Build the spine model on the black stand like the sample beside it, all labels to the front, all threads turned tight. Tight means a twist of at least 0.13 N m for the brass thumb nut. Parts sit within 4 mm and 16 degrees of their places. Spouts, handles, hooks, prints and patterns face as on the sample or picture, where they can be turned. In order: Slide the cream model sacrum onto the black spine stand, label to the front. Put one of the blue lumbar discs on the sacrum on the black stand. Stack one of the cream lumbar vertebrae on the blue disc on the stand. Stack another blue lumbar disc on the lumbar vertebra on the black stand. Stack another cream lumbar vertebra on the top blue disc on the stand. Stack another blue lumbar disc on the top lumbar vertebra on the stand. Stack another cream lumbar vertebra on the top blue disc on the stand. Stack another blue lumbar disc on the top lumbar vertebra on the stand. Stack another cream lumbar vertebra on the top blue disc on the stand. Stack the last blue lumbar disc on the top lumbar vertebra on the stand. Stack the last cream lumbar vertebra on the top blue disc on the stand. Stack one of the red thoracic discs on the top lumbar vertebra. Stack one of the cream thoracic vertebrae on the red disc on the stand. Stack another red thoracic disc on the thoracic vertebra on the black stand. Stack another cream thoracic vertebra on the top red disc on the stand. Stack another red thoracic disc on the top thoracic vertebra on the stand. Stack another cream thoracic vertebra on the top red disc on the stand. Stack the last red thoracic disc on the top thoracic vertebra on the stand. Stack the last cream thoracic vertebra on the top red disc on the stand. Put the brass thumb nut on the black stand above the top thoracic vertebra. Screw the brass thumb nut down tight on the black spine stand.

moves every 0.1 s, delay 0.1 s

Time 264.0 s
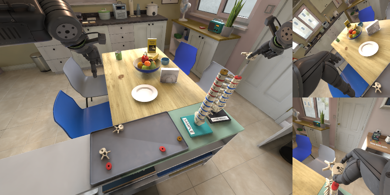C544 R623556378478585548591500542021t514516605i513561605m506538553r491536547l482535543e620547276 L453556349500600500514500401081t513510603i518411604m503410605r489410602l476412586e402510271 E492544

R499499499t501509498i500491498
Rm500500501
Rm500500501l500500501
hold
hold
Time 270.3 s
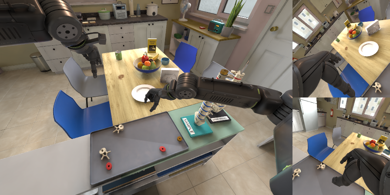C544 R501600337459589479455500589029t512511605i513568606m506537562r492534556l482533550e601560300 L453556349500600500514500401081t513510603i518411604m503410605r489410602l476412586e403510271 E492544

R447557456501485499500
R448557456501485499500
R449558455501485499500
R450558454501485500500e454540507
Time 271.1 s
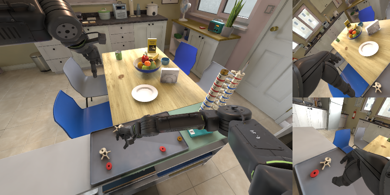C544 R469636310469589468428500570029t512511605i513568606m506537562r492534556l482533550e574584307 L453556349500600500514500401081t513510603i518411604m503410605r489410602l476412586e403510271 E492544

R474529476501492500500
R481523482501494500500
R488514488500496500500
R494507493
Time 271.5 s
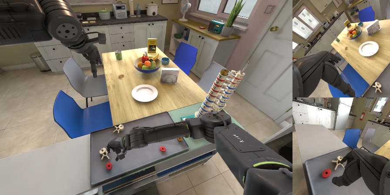C544 R460647301473590465421500561029t512511605i513568606m506537562r492534556l482533550e564592306 L454556349500600500514500401081t513510603i518411604m503410605r489410602l476412586e403510271 E492544

R498503497
R500501498
hold
hold
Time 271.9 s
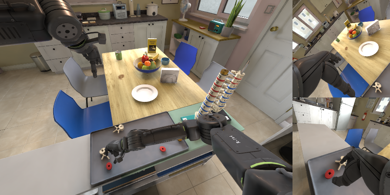C544 R458649300474590464420500560029t512511605i513568606m506537562r492534556l482533550e562593306 L454556349500600500514500401081t513510603i518411604m503410605r489410602l476412586e403510271 E492544

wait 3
R502500499
hold
R502500499
hold
hold
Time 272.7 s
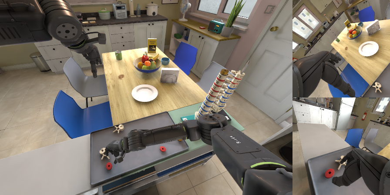C544 R458649300473590464420500560029t512511605i513568606m506537562r492534556l482533550e562593305 L453556349500600500514500401081t513510603i518411604m503410605r489410602l476412586e403510271 E492544

R496507492
R491515487501500500500
R489524484
R491527486e486517490
R494525490
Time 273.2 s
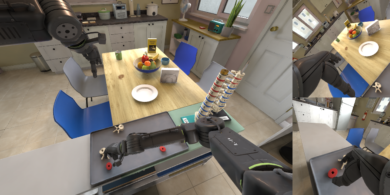C544 R456653297474590465420500560029t512511605i513568606m506537562r492534556l482533550e560596304 L453556349500600500514500401081t513510603i518411604m503410605r489410602l476412586e403510271 E492544

R498520494t501503500i500497500
R499512497t501505500i500495500
R500507498t500505500i500495500
Rt500505500i500495500
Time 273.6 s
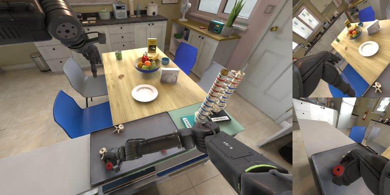C544 R455660295474590465420500560025t513513605i513565606m506537562r492534556l482533550e558600301 L454556349500600500514500401081t513510603i518411604m503410605r489410602l476412586e403510271 E492544

R501501500t500504500i500494500
Rt500504500i500494500
Rt500505500i500494500
Rt499505499i500496499r500500499
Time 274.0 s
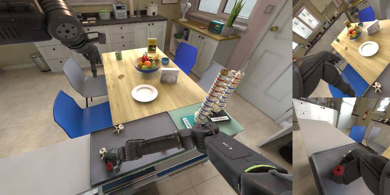C544 R455660295474590465420500560020t513515605i513560606m506537562r492534556l482533550e557600301 L453556349500600500514500401081t513510603i518411604m503410605r489410602l476412586e403510272 E492544

Rt499507498i500494498m500500497r500500498l500500498
Rr500500497
R501501499t499509499i501492499l500500498
R501499499m500500497r500500498l500500498
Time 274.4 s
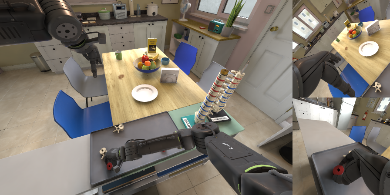C544 R455660295473590465420500560019t514516604i512559605m506537560r492534554l482533549e557600301 L453556349500600500514500401081t513510603i518411604m503410605r489410602l476412586e403510272 E492544

R502490500500501500500
R503478501500502500500m500500497r500500498l500500498
R509462507500505500500t500507499i501493499
R516449512500508500500t500506499r500501499
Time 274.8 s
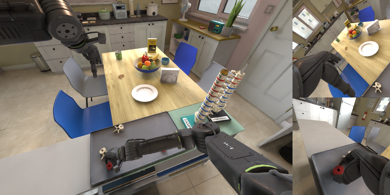C544 R455658295473590465420500561018t513517605i513559606m506537557r492534552l482533547e558600301 L454556349500600500514500401081t513510603i518411604m503410605r489410602l476412586e403510272 E492544

R527439521500510500500e531471514
R535433527500511500500m500500501
R541432532500512500500i500494498
R545432534500513500500
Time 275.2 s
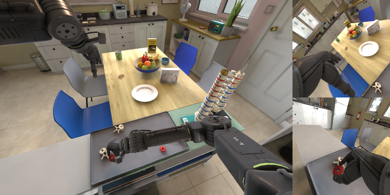C544 R461641301470590468427500568018t513517605i513559606m506537556r492534551l482533546e567593305 L454556349500600500514500401081t513510603i518411604m503410605r489410602l476412586e403510272 E492544

R548434535500513500500t501507499
R551435536500513500500t501508499i501493499e548453500
R553437537499513500500m500500499r500501499
R554438537499513500500
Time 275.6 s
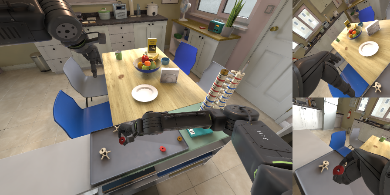C544 R476620312466590473437499578018t513517605i512559605m506537557r492534551l482533546e582580306 L453556349500600500514500401081t513510603i518411604m503410605r489410602l476412586e403510271 E492544

R555440537499513500500i501492498l500501499
R557441537500513500500
R559442537500514500500
R560443536500514500500
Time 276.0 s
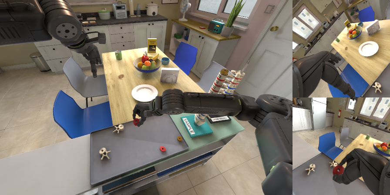C544 R493602324462590477449500586018t513517605i512558605m506537556r492535550l482534545e596566302 L453556349500600500514500401081t513510603i518411604m503410605r489410602l476412586e403510271 E492544

R561444536500515500500
R562446536500515500500e531472472
R563448535500516500500
R565449534500517500500
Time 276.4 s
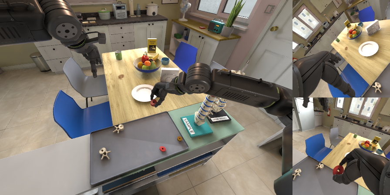C544 R511584336459590484463500593018t513517605i512558605m506537556r492535550l482534545e608557294 L453556349500600500514500401081t513510603i518411604m503410605r489410602l476412586e403510271 E492544

R566451533500517500500
R568453533500518500500
R569455533500519500500
R571457532500520499500
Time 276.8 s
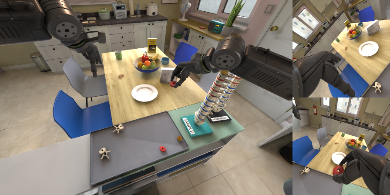C544 R532568348456589491481500598018t513517605i512558605m506537556r492535550l482534545e615551285 L453556349500600500514500401081t513510603i518411604m503410605r489410602l476412586e403510271 E492544

R573460530500520499500
R574463529500521499500e506489489
R576468528500523500500
R578471527501525500500
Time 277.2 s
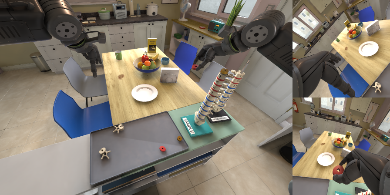C544 R555556358455589500502501600018t513517605i512558605m506537556r492535550l482534545e618548281 L453556349500600500514500401081t513510603i518411604m503410605r489410602l476412586e403510271 E492544

R581477525501526499500
R583482523501528499500
R584490521500530499500
R584497519500532499500
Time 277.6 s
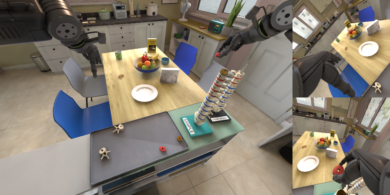C544 R580548367457589513529500596018t513517605i512558605m506537556r492535550l482534545e619546278 L453556349500600500514500401081t513510603i518411604m503410605r489410602l476412586e403510272 E492544

R582507517500534499500
R578516515500535499500e501500499
R567523514500532499500t499508499i501493499
R555525512501529499500
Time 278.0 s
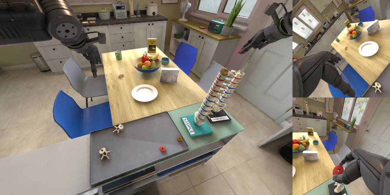C544 R606548373463589526560501580018t513517605i512558605m506537556r492535550l482534545e620546277 L453556349500600500514500401081t513510603i518411604m503410605r489410602l476412586e402510271 E492544

R541524510501522498500
R528520508501516498500
R516514506
R507507503500505499500t501507499
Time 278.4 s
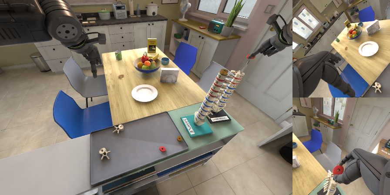C544 R622556377472589535579501562018t512517605i513559606m506537556r492535550l482534545e620547277 L453556349500600500514500401081t513510603i518411604m503410605r489410602l476412586e402510271 E492544

Rt501506499i501494499l501500501
hold
Rm500500501r500499501
hold
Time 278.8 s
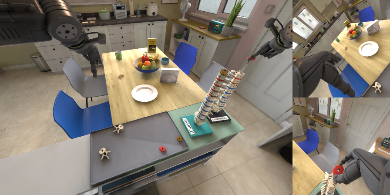C544 R624558379474589536581500558018t513517605i513559606m506537557r492535550l482534546e619548278 L453556349500600500514500401081t513510603i518411604m503410605r489410602l476412586e402510271 E492544

hold
hold
R498498498
R497498498
R497498498
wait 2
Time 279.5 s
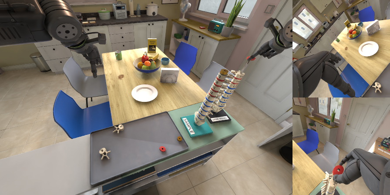C544 R623558379474589536581500558018t513517605i513559606m506537557r492534551l482534546e619548278 L453556349500600500514500401081t513510603i518411604m503410605r489410602l476412586e402510271 E492544

hold
R498501499501499500500
R498503499501499501500
R498506499
R499507499
R499509498
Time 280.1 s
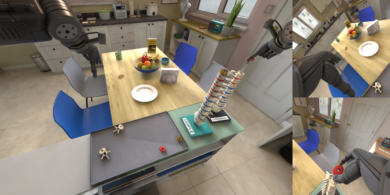C544 R623559379473589537581500559018t513517605i513559606m506537557r492534551l482534546e620548277 L453556349500600500514500401081t513510603i518411604m503410605r489410602l476412586e402510271 E492544

R499511498
R499513498
R499515499
R499519499
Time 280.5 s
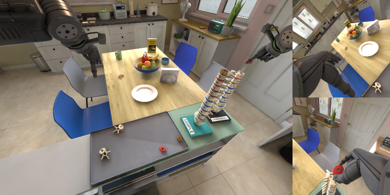C544 R623563379473589537581500559018t513517605i513559606m506537557r492534551l482534546e620549276 L453556349500600500514500401081t513510603i518411604m503410605r489410602l476412586e402510271 E492544

R499523499
R499526498
R499527498
R499523499
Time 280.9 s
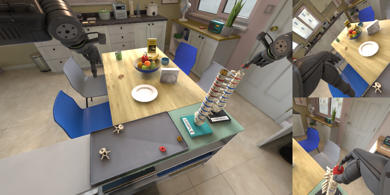C544 R623570379473589537581500559018t513517605i513559606m506537557r492534551l482534546e621551275 L453556349500600500514500401081t513510603i518411604m503410605r489410602l476412586e402510272 E492544

R499518499t500505499i500495499
R499511499t500502500i500498500
R499506498t500499500i500501500
Rt500499500i500501500
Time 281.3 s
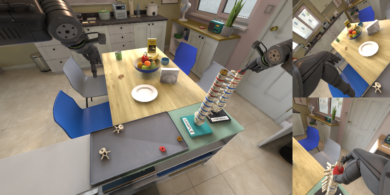C544 R623576379473589537581500559019t513516605i512559606m506537557r492534551l482534546e622552274 L453556349500600500514500401081t513510603i518411604m503410605r489410602l476412586e402510272 E492544

Rt500498500i500502500
R499500499t500498500i500503500
Rt500496500i500504500
Rt500498500m500500502r500500502l500500501
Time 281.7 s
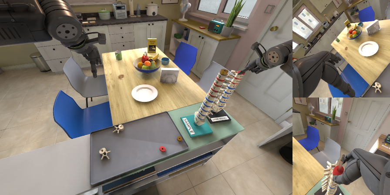C544 R623577379473589537581500559022t513514605i512562606m506537557r492534551l482534546e622552273 L453556349500600500514500401081t513510603i518411604m503410605r489410602l476412586e402510271 E492544

Rt500500499m500500504
Rl500500501
R499497498500499500500t500501500m500500503r500500502l500500501
R500488496t500501500l500500501
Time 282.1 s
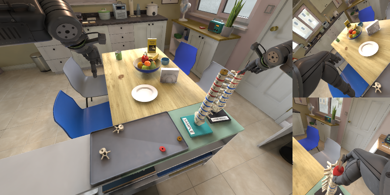C544 R623577379473589537581500559025t513513604i512565606m506537560r492534552l482534547e622552273 L453556349500600500514500401081t513510603i518411604m503410605r489410602l476412586e402510271 E492544

R501476494500497500500t500499500i500501499r500500502l500500501
R499460491500494500500l500500501
R493446488500489500500t500499500i500501500
R480437488500484499500
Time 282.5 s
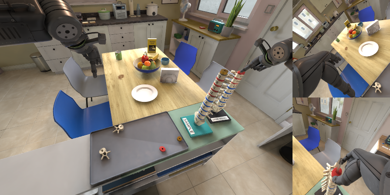C544 R623572378472589536579501561025t513513604i512565605m506537562r492534555l482534548e622551273 L453556349500600500514500401081t513510603i518411604m503410605r489410602l476412586e402510271 E492544

R465433488500480499500r500499501l500499501e494483510
R448438491500478500500
R434447493500476500500l501499502
R424459495500475500500e488480518
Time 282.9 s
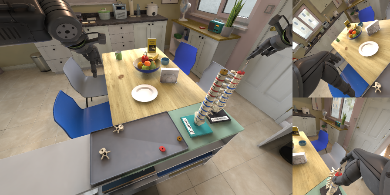C544 R615552374466589530566500575026t513513604i512566606m506537562r492534556l482533549e621547275 L453556349500600500514500401081t513510603i518411604m503410605r489410602l476412586e402510272 E492544

R418470497500475500500e487477517
R415481498500475500500e487478515
R413490498500475500500
R412498498500475500500
